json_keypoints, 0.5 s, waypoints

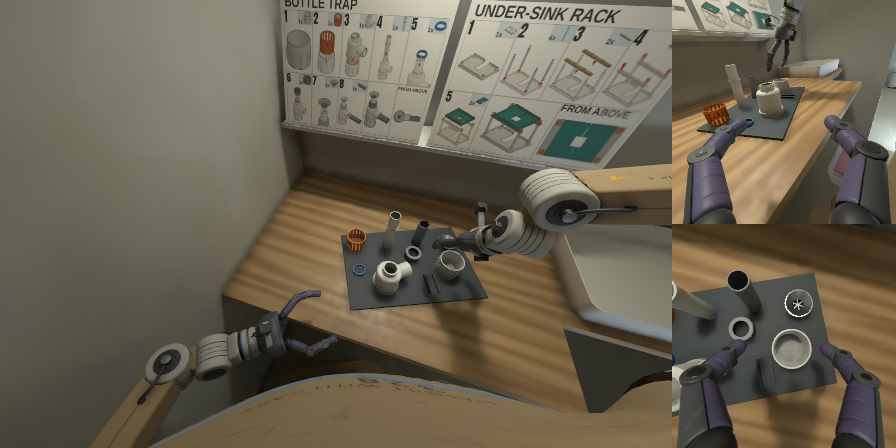R 384 -373 130, 45 -12 -89, -25 -97 1, 87, tips 0 -53 146, 0 51 147. L 262 1 95, 25 -96 -7, -97 -25 -8, 92, tips 0 56 147, 0 -52 147. Base. Camera 92 -11 639, 63 -8 -77, -12 -99 0
{"right": {"points": [329.9, -358.5, 236.7, 396.9, -321.3, 130.0, 370.2, -424.9, 130.8], "thumb": [0.0, -52.7, 146.2], "index": [0.0, 50.9, 146.8]}, "left": {"points": [231.1, 116.9, 103.9, 207.8, -12.7, 91.2, 315.5, 15.1, 99.7], "thumb": [0.0, 56.1, 146.6], "index": [0.0, -52.0, 146.9]}, "base": [0.0, 0.0, 0.000]}

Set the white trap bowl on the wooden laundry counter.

{"right": {"points": [327.5, -372.0, 203.7, 393.8, -339.0, 96.6, 365.4, -435.8, 96.7], "thumb": [0.0, -50.0, 146.2], "index": [0.0, 48.7, 146.8]}, "left": {"points": [275.2, 160.5, 97.2, 285.8, 30.9, 77.0, 380.2, 83.5, 77.8], "thumb": [0.0, 53.0, 147.0], "index": [0.0, -52.1, 146.8]}, "base": [0.2, 0.0, 0.000]}
